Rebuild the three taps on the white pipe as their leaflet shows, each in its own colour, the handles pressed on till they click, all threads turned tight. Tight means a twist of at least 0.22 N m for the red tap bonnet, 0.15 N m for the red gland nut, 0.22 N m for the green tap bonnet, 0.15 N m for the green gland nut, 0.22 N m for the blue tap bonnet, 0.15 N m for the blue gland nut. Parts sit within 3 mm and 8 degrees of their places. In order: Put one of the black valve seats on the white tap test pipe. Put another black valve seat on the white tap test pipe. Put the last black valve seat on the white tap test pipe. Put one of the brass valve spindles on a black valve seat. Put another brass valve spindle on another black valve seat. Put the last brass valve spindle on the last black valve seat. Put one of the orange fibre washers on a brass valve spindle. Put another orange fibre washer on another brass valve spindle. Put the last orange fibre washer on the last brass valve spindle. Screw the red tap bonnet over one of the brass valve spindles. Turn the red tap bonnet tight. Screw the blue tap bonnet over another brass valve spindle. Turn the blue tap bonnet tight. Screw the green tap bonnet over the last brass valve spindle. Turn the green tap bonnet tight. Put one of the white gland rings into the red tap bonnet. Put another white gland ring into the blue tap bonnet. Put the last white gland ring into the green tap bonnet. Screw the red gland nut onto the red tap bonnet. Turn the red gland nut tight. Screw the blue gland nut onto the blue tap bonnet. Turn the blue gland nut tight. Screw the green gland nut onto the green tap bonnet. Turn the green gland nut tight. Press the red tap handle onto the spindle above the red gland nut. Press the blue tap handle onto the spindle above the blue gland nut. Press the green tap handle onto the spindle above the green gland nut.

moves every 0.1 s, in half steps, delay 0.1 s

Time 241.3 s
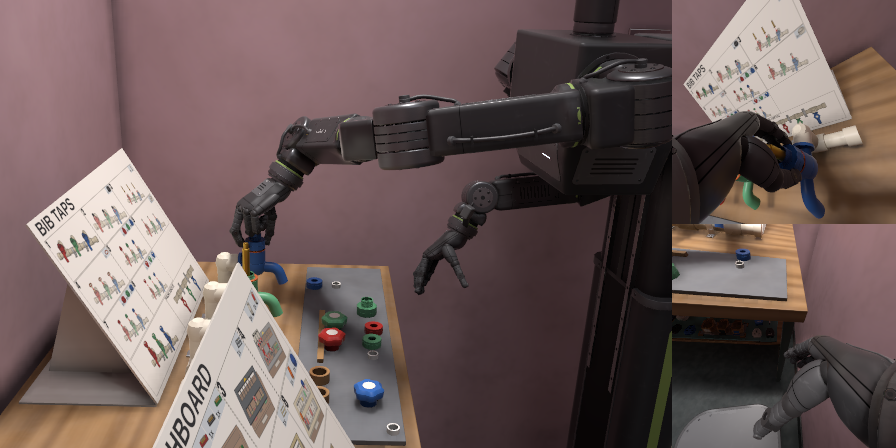C519 R560646582508584447412531536081t513490603i518589604m503590605r489590602l476588586e651587599 L469610546500600500589500545028t512482605i520441605m504441604r492466552l483467547e529549492

L502498500500626498500
L502498500500642500500r500500498l500500498
L502498500502644500500
L502498500502642500500m500510497r500500498l500499498
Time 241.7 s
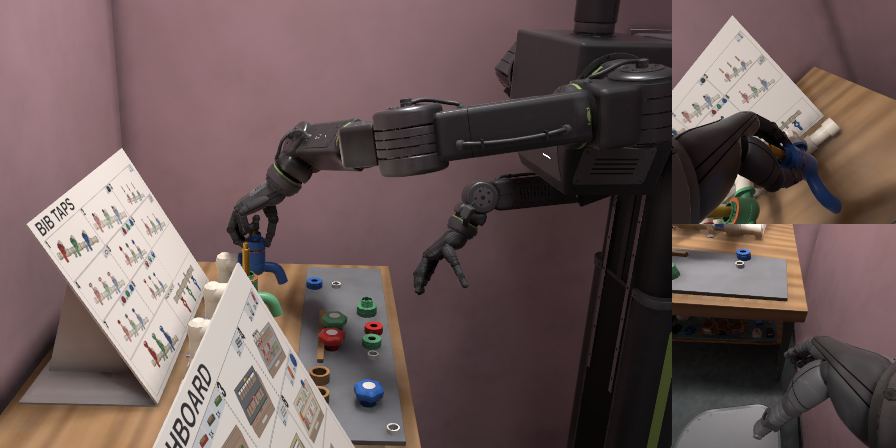C519 R560646582508584447412531536081t513490603i518589604m503590605r489590602l476588586e651587599 L469610546501600499599499489028t514482605i519441605m504442604r492466550l482467545e529548479

L502498500502636502500
L500496500504632501500
L500498500504630501500t502472490i499518495m501511496r499499499l500499499
L500498502504628501500
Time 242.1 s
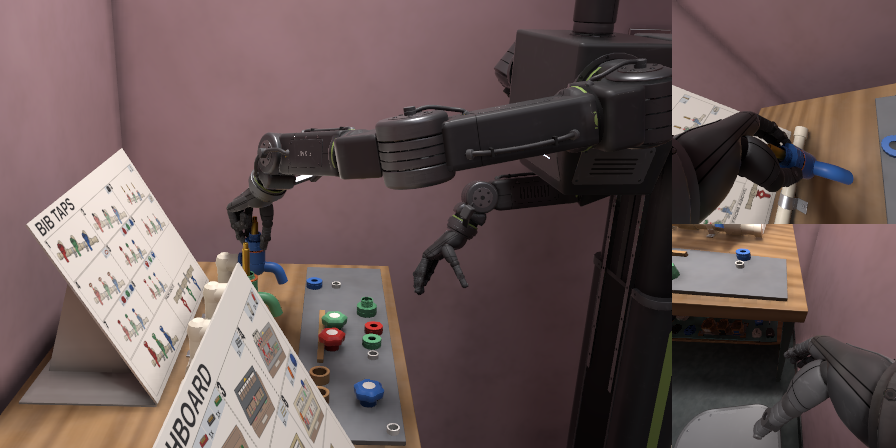C519 R560647582508584447412531536081t513490603i518589604m503590605r489590602l476588586e651587599 L469610545501600498570497429028t514481604i519440605m504441605r492466549l482466543e530550472

L502498502506618501500
L505498503506584499500
L507498503506548499500t499479494i498513497m500508498r500499499
Lt500494499i499504499m500502499r500499500
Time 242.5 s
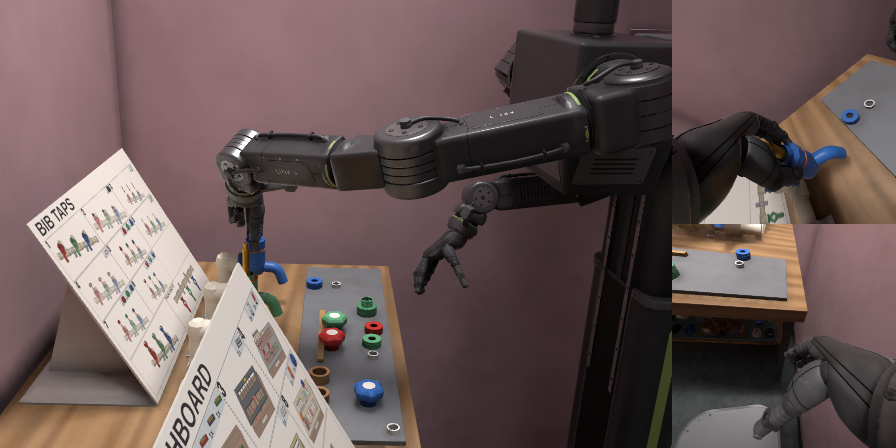C519 R560646582508584447412531536081t513490603i518589604m503590605r489590602l476588586e651587598 L469610546500600499504499400028t516481604i521440605m505441605r491465548l482465543e530555486

L504500501500496500500t500501500i500499500m500499500r500501500
L502498500500458500500i500498500m500499500r500501500e498496437
L502498498498420500500t500500499i500497500m500498500
L504498497500392500500t500501500i500497500m500497500
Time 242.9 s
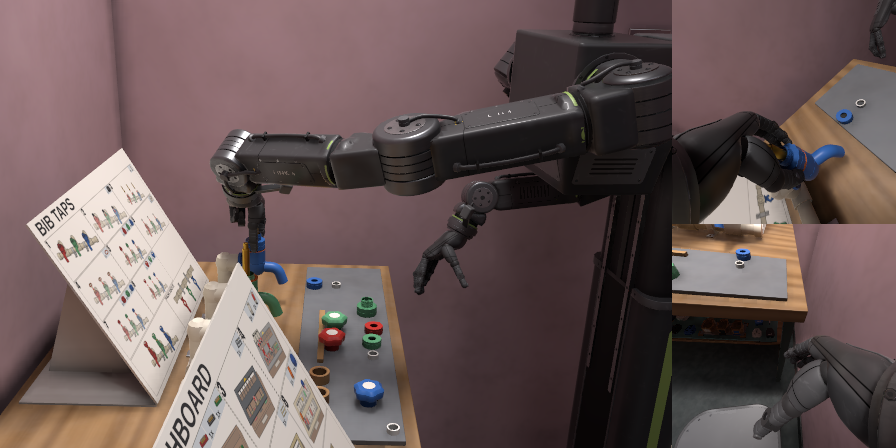C519 R560647582508584447412531536081t513490603i518589604m503590605r489590602l476588586e651587599 L469610546500600499502499400032t515484605i521439605m506440605r491466548l482465543e530555487

L508500498504382499500t501502500i500497500m500497500
L508500500504376501500m500499500e500470451
L509498502506370501500t499501500i499500500r500500503l500502502e500490482
L503496504505364503500t498500500m500500501l500501504
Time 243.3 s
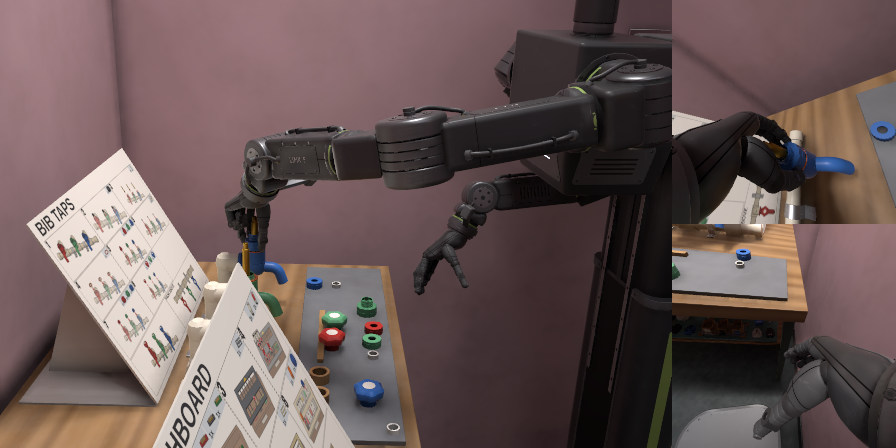C519 R560646582508584447412531536081t513490603i518589604m503590605r489590602l476588586e651587599 L469611545501600497560497420037t516486605i521436606m506437605r491466547l482465543e529549473

L498496500503356504500t498499500l500501504
L498494500501352504500t498496500i500504500m499500500r500500506l500500506e494506583
L498494500501348504500t498495500i500506500m500499500e497504609
L500496500499362504500t499495500e501494618
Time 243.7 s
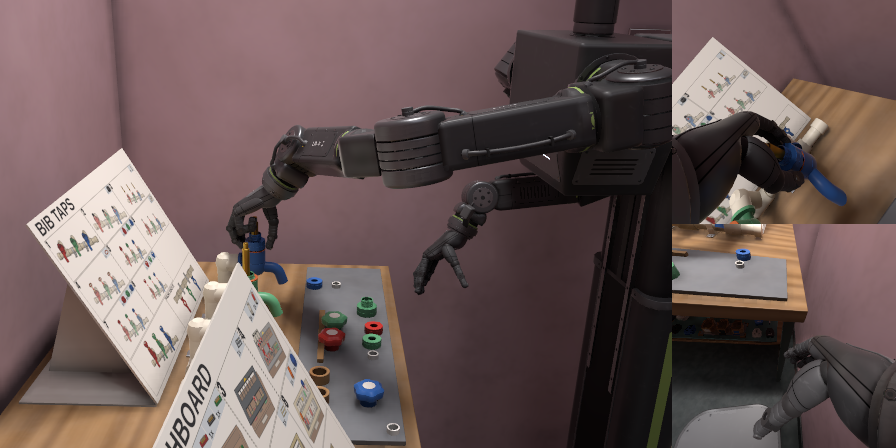C519 R560646582508584447412531536081t513490603i518589604m503590605r489590602l476588586e651587599 L469611545502600500599498485035t514485605i520437606m505437606r492466551l482467547e529550477

L502496500498404502500t501500500i500506500
Lt502496499i500502499m500502499
L504496497498480500500t503485497i499507498m500508498r500500499l501500498
Lt502477494i498510497m499511497r500500497
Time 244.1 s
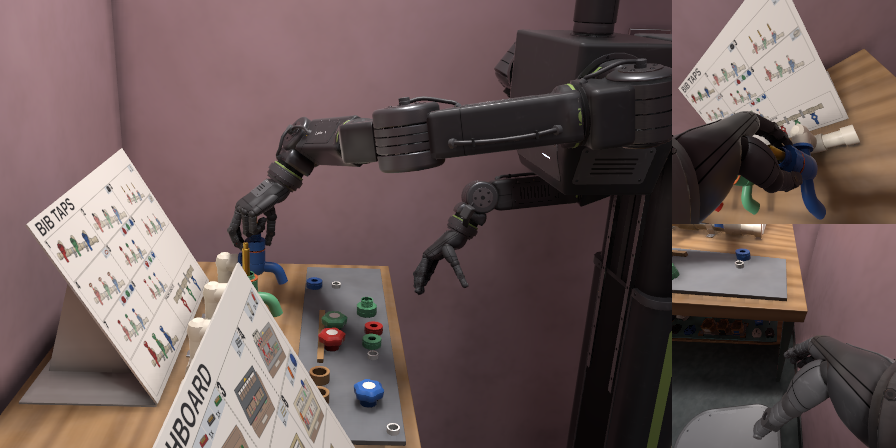C519 R560647582508584446412531536081t513490603i518589604m503590605r489590602l476588586e651587598 L469610546500600501590500544033t512484605i520441606m505436605r492466555l482467550e529550492

Lt502482496i499508498m500507498
Lt501479494i498511497m500507497l501500498
L502498498500530500500t502476493i498513497m500509497r500500498
L502498498500570500500t502473491i498514496m499511496r500500498l500500498
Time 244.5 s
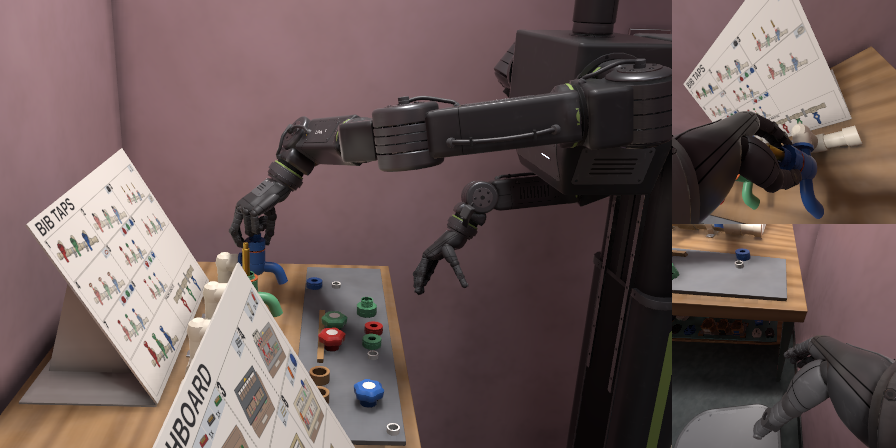C519 R560647582508584446412531536081t513490603i518589604m503590605r489590602l476588586e651587599 L469610546500600500589500546028t512482604i520442605m506440605r492466553l482467548e529550493

L501498496500608500500t502472490i498515495m499512496r500500498l500500498
L501498496500626500500r500500498l500500498
L501498496500634500500r500500498
L501498496500636500500t501472490r500500498l500500498
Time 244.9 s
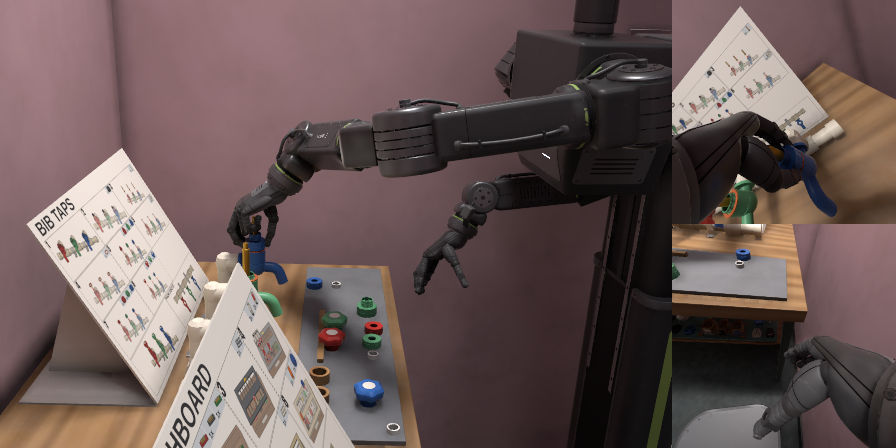C519 R560646582508584446412531536081t513490603i518589604m503590605r489590602l476588586e651587599 L469610546500600500600500509028t513482604i520442605m505440604r492466551l482467546e529549481

L501496496502634500500
L499496496502632502500
L500496498505606503500t500473490r500499499l500499499
L498496498505566503500t500474491m500511497
